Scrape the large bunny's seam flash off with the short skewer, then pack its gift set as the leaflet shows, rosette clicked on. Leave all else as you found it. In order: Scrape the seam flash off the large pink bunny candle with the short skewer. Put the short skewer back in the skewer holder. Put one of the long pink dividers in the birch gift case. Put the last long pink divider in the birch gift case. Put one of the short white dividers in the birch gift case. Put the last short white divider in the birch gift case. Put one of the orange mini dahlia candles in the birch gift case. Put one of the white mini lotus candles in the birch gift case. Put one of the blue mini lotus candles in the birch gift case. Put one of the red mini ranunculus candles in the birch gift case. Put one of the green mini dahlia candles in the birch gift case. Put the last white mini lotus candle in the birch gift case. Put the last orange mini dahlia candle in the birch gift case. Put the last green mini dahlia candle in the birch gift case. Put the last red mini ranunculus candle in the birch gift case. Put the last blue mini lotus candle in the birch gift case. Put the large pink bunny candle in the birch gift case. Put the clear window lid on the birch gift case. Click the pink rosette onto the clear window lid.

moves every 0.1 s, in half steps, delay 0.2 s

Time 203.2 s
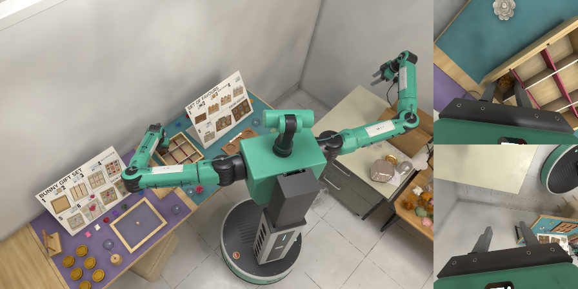C557 R720842577459589518459500409062e719810479 L412902501500600501599500488036e402817413

L500452500500498500500
L500444508504486501500
L499444525506470501516
L496460560506458501500
L496480597508450500500
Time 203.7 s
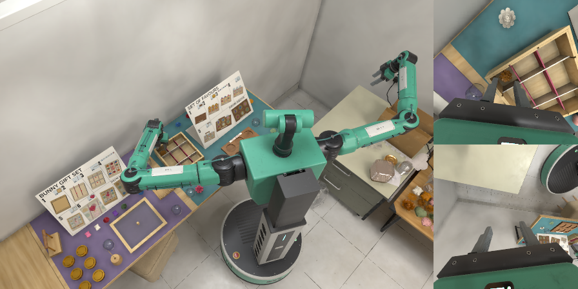C557 R720842577459589519459500409062e719810478 L412889505499600504600501503052e402815411

L493496616511448502500
L493504616511448502500e508514598
L494522591509454504500
L494536560507462505500
L496540531507472503500
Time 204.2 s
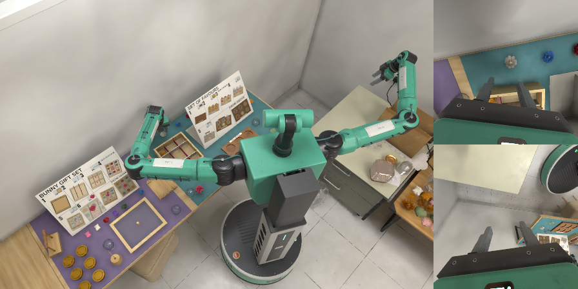C557 R720842578459589518459500409062e719810479 L410890533494599510589501546052e403819434

L497532513505482503500
L498520502502490502500
hold
hold
hold
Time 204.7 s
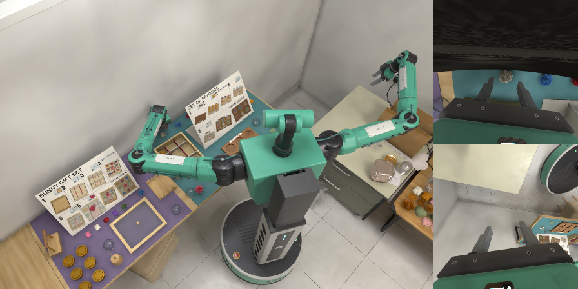C557 R720842577459589518459500409062e719810478 L410896536492599511582500557052e404822438

hold
L496512501
L494526501
L496540503
L496546503
L496540503
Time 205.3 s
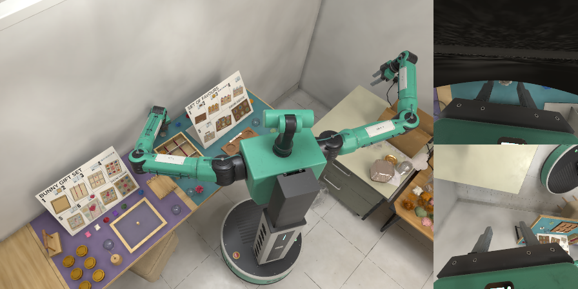C557 R720842577459589518459500409062e719810478 L409903537492599511582500557052e405824440

L496530501
L498514500
hold
L500504498500500500460
L500504498500500500460
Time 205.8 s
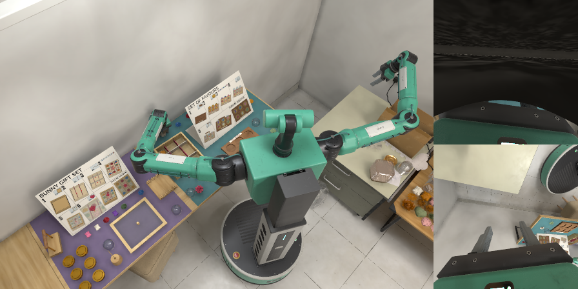C557 R720842577459589519459500409062e719810478 L409907537492599512582500557052e406826442

L495504495500500500460
hold
hold
hold
L497484496
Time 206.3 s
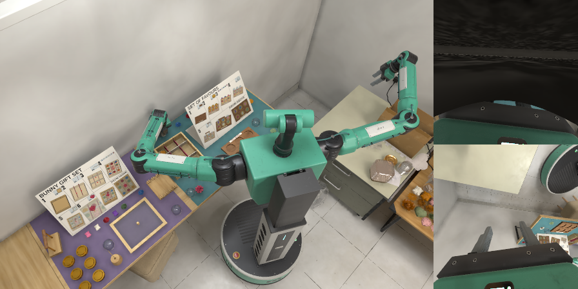C557 R721842577459589518459500409062e719810478 L409907538492599512583499556036e406826441

L497462496498502500500
L502436498498510500500e495474497
L509422492498520498500
L528414476495530497500
L550420457493536495500
L575448437493538497500
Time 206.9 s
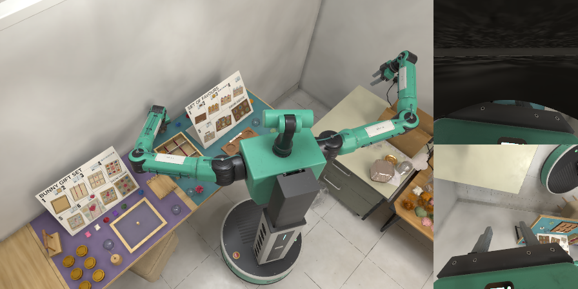C557 R720842577459589518459500409062e719810478 L410894536494599511588500548036e404821438

L590478424493536497500
L597496417493534497500
L599500416491532498500
L597500417491532498500e497492478
L590504422493532497500
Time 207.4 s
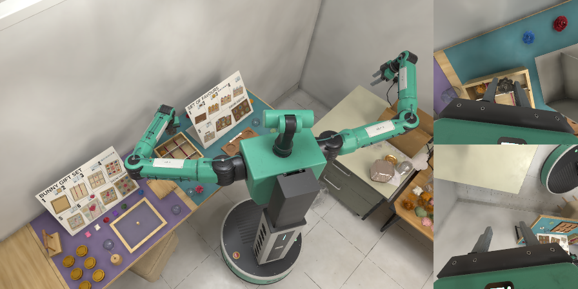C557 R720842577459589518459500409062e719810478 L435885517498600506599501514036e402818427

L571518438495528497500
L554532454494524499500
L533536471496516499500
L515530485498510498500
L505516493
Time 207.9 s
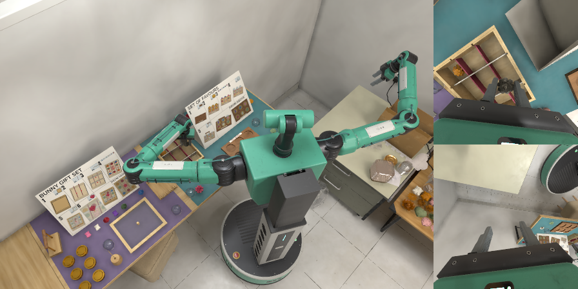C557 R720842577459589518459500409062e719810479 L452890503500600501600501490036e402819425

L501504496500502500500
hold
hold
hold
L498512498
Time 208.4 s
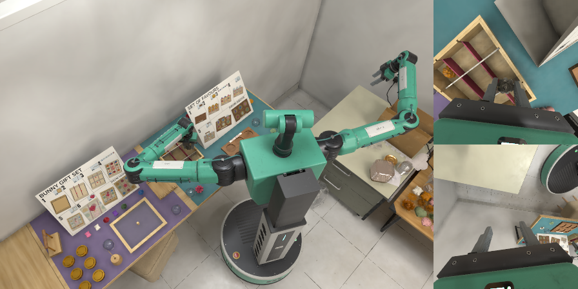C557 R720842577459589518459500409062e719810479 L453892502500600501599500488036e402819425

L495526497
L497534496
L500536498
L500534500
L500530498
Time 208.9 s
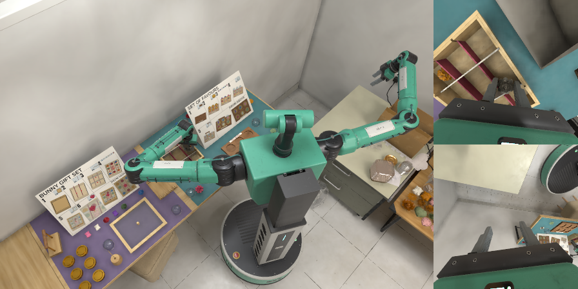C557 R720842577459589518459500409062e719810479 L452899502500600501599500488036e402821426

L500516498
L500504498
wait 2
L500500498500500500510
L500500498500500500503
hold
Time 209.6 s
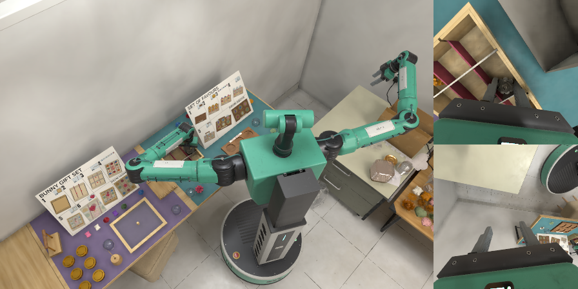C557 R720842577459589518459500409062e719810479 L453903502500600501599500488036e403822427

hold
hold
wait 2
L498488498500500500496
L498476498
L500462498
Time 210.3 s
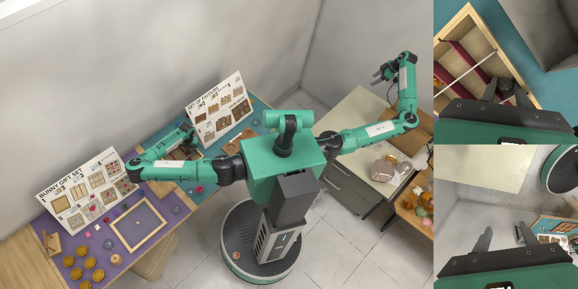C557 R720842577459589518459500409062e719810479 L453903502500600501599500488034e403822427

L500450498
L496436501502500500500
L488426511504498499517
L462424534506498499500e500476500
L436434558506498499500e500480512
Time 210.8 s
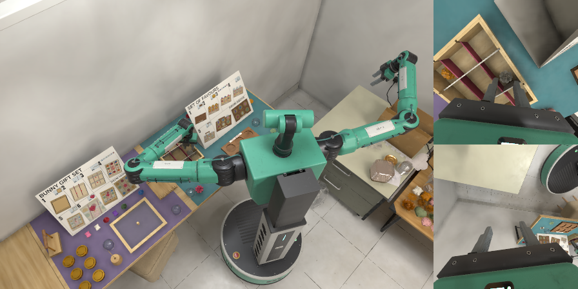C557 R720842577459589518459500409062e719810479 L452888503500600502599500489038e402819424

L421462582506496499500e502492530
L418488597506496499500e504502548
L438498615506496501500
L467502625508498500500
L491520624508498500500
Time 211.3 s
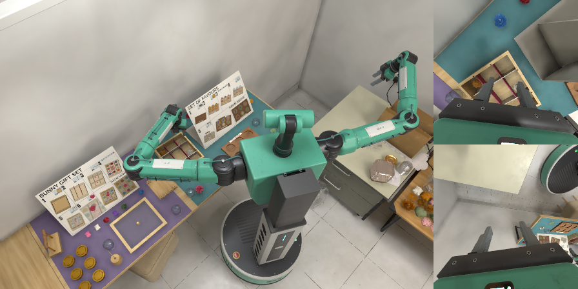C557 R720842577459589518459500409062e719811479 L433879526501600507600500492052e403817433

L501542614508496500500
L501562584
L496570550506498501500
L493562524e513522524
L494544511504498501500e510514516
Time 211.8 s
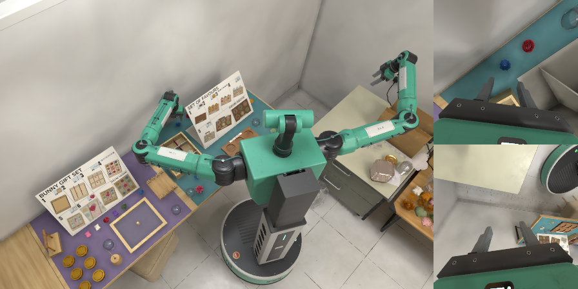C557 R720842578459589518459500409062e719811479 L432890552501599512600499494052e409823454

L496522503e503504505
L500508498e503506504
Le500500500
hold
hold
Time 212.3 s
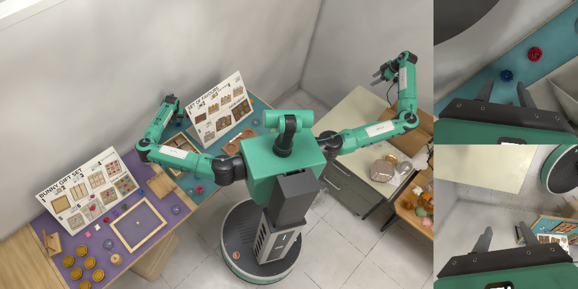C557 R720842577459589518459500409062e719810478 L431896553501599514600500495052e410825456

hold
hold
L500514502
L501528506
L502540508
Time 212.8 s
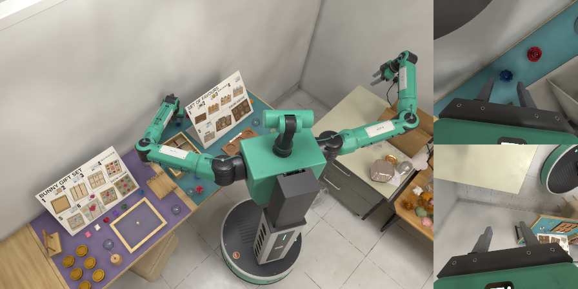C557 R720842577459589518459500409062e719810478 L431897554501599514600500495052e410825456

L501546506
L498542502
L498528500
L498514500
hold
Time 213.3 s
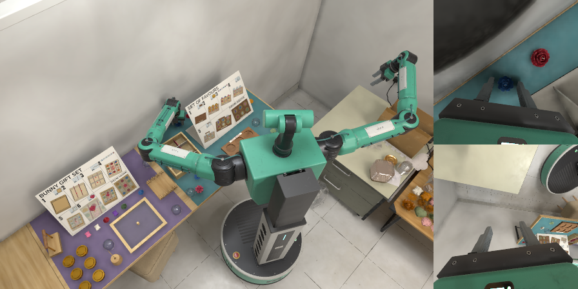C557 R720842577459589518459500409062e719810478 L432907555501599513600500495052e412830459

L500504500502502500460
L500504498502502500460
L500504498500500500460
L500504498500500500490
L500504498500500500490
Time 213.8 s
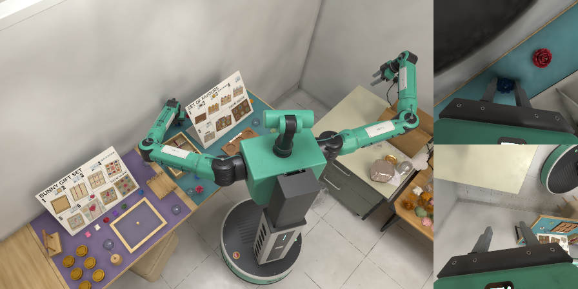C557 R720842577459589518459500409062e719810479 L432907556501599514600500494037e412830459

L500504498500500500490
hold
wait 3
L500486498
L500462500
L500434500
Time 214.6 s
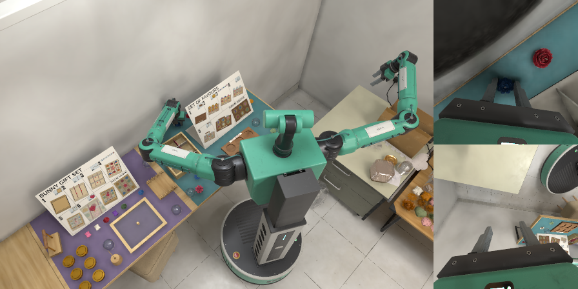C557 R720842577459589518459500409062e719810478 L432907556501599514600500494036e412830459

L500414498
L499396496e493460497
L499386496e493454495
L500396490500502500500e492458491
L502416481500508500500
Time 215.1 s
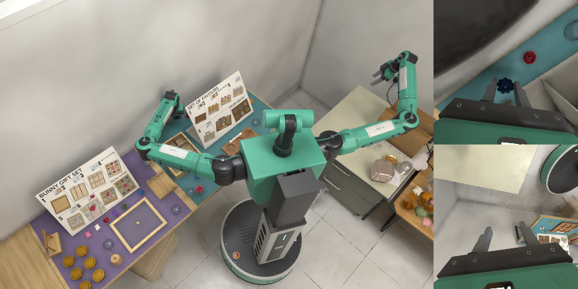C557 R720842577459589519459500409062e719810478 L432883556501599514600500494036e410821457

L503446475498526500500
L504472471496544501500
L503490467494552501500
L505494464494554501500
L506498462496554501500
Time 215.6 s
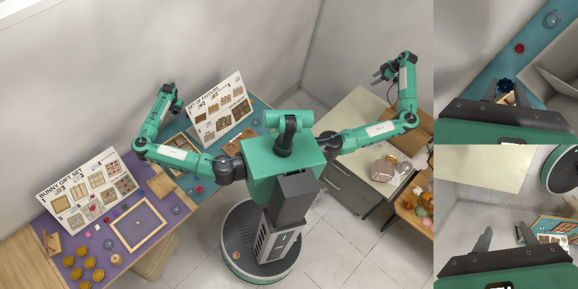C557 R720842577459589518459500409062e719810478 L433870549503599512594501467036e408816452

L506498458496554503500
L505500456496554503500
L506500458494554501500e494492483
L503500465496554503500
L504498471499554504500
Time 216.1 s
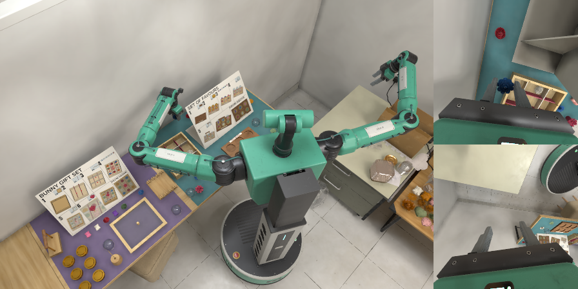C557 R720842577459589518459500409062e719810478 L435870539505600505566501425036e406816446

L502500471499554504500
L502498471499554504500
L502500471499554504500
L503502473497554505500
L501504477497554505500
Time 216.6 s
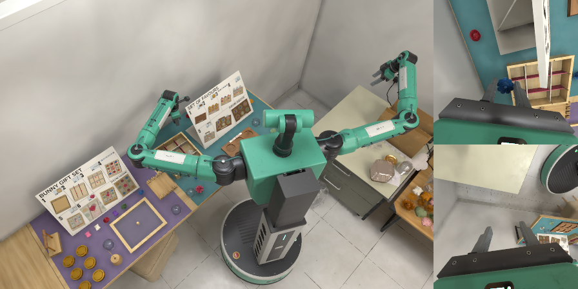C557 R720842577459589518459500409062e719810478 L436870532502600502522502402036e404815442

L501512477498550502500
L502538471500530502500e496506482
L503566467e496508478
L504578469500502500500
L501574475
